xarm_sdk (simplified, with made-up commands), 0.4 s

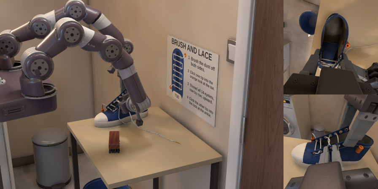R 484 -52 103, 15 93 -34, 94 -2 34, 11. L 530 -6 131, 0 0 -100, -3 -100 0, 57. Base. Camera -353 -1557 782, 50 80 -35, 85 -53 -1
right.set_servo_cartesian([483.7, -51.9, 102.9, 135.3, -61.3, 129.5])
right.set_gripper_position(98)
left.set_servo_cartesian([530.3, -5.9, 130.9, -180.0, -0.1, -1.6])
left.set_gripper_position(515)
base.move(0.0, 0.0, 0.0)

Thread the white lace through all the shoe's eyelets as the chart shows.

right.set_servo_cartesian([484.2, -51.9, 99.8, 134.9, -60.7, 129.9])
left.set_servo_cartesian([530.4, -5.9, 131.0, -179.8, -0.1, -1.5])
left.set_gripper_position(423)
base.move(0.1, 0.2, 0.0)
